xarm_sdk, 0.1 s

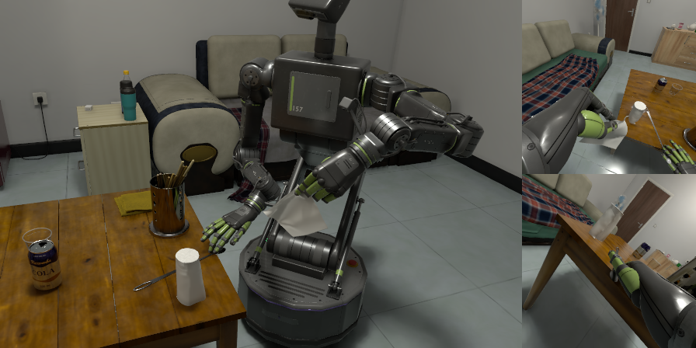R 438 -111 548, 37 -12 -92, 87 -32 39, 0, tips 56 104 75, 17 116 119, 4 123 122, -18 145 97, -40 123 85. L 602 133 884, -11 -64 -76, -98 17 -1, 0, tips 15 -39 125, 18 -52 126, 6 -45 63, -10 -43 56, -22 -42 51. Camera 1427 360 1323, -84 -33 -43, -39 92 5
right.set_servo_cartesian([438.2, -111.0, 548.3, 157.3, -0.5, 70.0])
right.set_gripper_position(3)
right.move_thumb(55.5, 103.9, 74.6)
right.move_index(16.9, 115.6, 119.5)
right.move_middle(4.4, 122.9, 121.9)
right.move_ring(-17.6, 144.6, 97.2)
right.move_little(-39.5, 122.8, 84.9)
left.set_servo_cartesian([602.1, 133.2, 884.2, -179.2, -40.4, -100.6])
left.set_gripper_position(0)
left.move_thumb(15.5, -39.2, 125.0)
left.move_index(17.6, -51.8, 125.8)
left.move_middle(6.4, -44.7, 62.9)
left.move_ring(-9.9, -43.2, 55.9)
left.move_little(-21.8, -41.6, 51.1)

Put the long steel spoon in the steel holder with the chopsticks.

right.set_servo_cartesian([438.3, -112.4, 545.4, 158.0, -0.4, 69.7])
right.set_gripper_position(14)
right.move_thumb(56.1, 103.5, 74.7)
right.move_index(25.9, 120.6, 116.5)
right.move_middle(4.5, 122.9, 121.9)
right.move_ring(-17.7, 144.7, 97.1)
right.move_little(-39.4, 122.8, 85.0)
left.set_servo_cartesian([602.2, 132.6, 884.2, -179.3, -40.3, -100.6])
left.set_gripper_position(4)
left.move_thumb(16.0, -51.7, 121.0)
left.move_index(18.5, -40.6, 122.1)
left.move_middle(6.4, -44.7, 62.8)
left.move_ring(-10.0, -43.4, 55.7)
left.move_little(-21.2, -40.9, 51.4)
